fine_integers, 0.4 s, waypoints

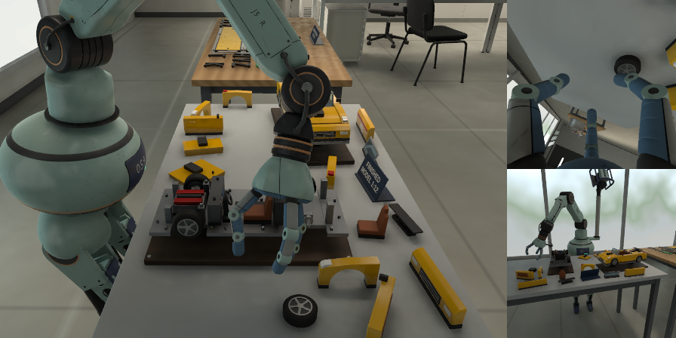R 403 -440 116, -21 -48 -85, 96 -27 -8, 75, tips 0 -45 147, 39 23 147, -39 23 147. Base. Camera 390 -942 550, -2 87 -49, 100 2 0
40296,-43952,11551,22123,17117,-6928,7497,0,-4543,14681,3938,2297,14682,-3912,2312,14705,0,0,0

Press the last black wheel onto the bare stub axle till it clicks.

42380,-44825,9411,15416,24233,-10425,7508,0,-4549,14679,3942,2312,14688,-3943,2322,14709,-9,-2,0
